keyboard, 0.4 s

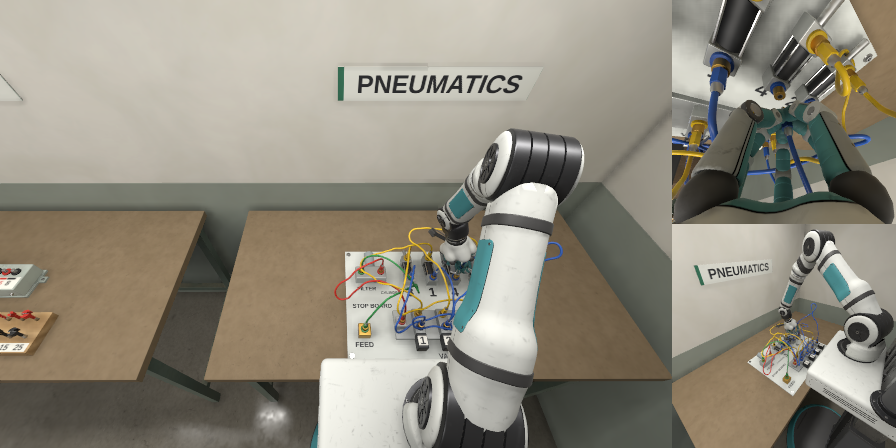R 421 822 489, 36 92 -13, 88 -38 -28, 7, tips 0 -8 142, 9 -4 144, 9 11 143, -9 9 143, -8 -3 144. Base. Camera 933, 0 77 64, 100 0 0

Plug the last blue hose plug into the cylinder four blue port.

> d1 f8 w1 i1 j4 z31 index 0 -1 0 middle -1 0 -1
